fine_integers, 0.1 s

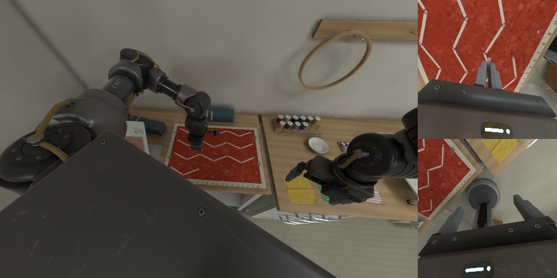R 354 -155 1108, 0 0 -100, 0 -100 0, 110. L 390 272 891, 0 1 -100, -92 -40 0, 6. Base. Head 32 56. Camera 111 37 1520, 47 30 -83, 53 -85 0
35440,-15474,110823,-31399,-3,-12,11000,39042,27184,89105,-26194,17195,99,620,0,0,0,5580,9783

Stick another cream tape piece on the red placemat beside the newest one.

35436,-15447,110803,-31394,-4,-15,11000,35592,21388,87732,-24220,19951,50,560,1,3,0,5573,9779
